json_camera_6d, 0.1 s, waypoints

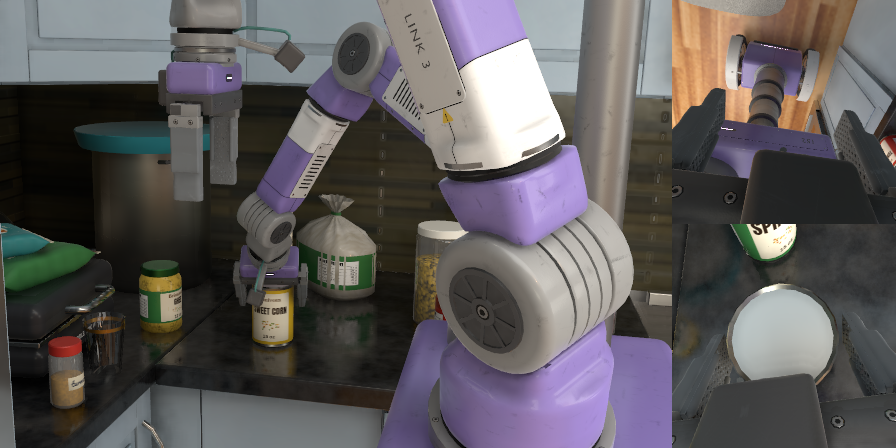R -112 128 1459, -2 61 79, 100 2 1, 94. L -136 -46 871, -2 98 22, 20 -21 96, 94. Camera 1438, 2 -98 -22
{"right": {"position": [-0.112, 0.128, 1.459], "rotation": [0.006, -0.795, 0.607, 1.000, 0.016, 0.012], "gripper": 0.094}, "left": {"position": [-0.136, -0.046, 0.871], "rotation": [-0.979, -0.066, 0.192, 0.202, -0.208, 0.957], "gripper": 0.094}}

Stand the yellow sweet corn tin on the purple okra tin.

{"right": {"position": [-0.114, 0.142, 1.478], "rotation": [0.005, -0.791, 0.612, 1.000, 0.018, 0.015], "gripper": 0.094}, "left": {"position": [-0.136, -0.046, 0.871], "rotation": [-0.979, -0.065, 0.192, 0.202, -0.208, 0.957], "gripper": 0.094}}
